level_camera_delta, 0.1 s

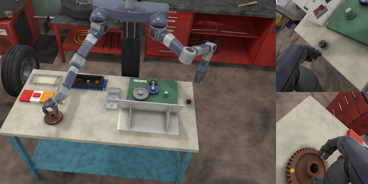R -534 1358 1051, 0 100 0, -100 0 8, 49, tips 15 15 124, 24 79 125, 6 79 126, -10 40 66, -22 39 59. L 507 1298 1389, 0 100 0, 43 0 90, 96, tips 15 12 123, 21 -106 124, 4 -106 125, -13 -107 122, -28 -104 102. Base. Camera 1416, 3 73 68, 100 -4 0

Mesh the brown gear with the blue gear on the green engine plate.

R501524500499500500492t500505500i500496500m500495500r500500500l500500500 L500500500500500500500 B500500500
